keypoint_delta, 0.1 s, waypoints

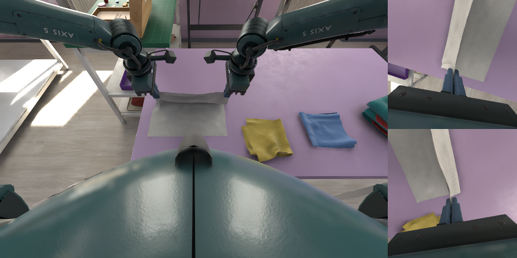R 113 387 394, -8 97 21, 0 -21 98, 2. L -128 387 390, 11 97 20, 1 20 -98, 2. Base. Head 0 57. Camera 1309, 0 84 54, 100 0 0

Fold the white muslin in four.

R500509461500496521500496511 L500509460499496522499495513 B500500500 E500498
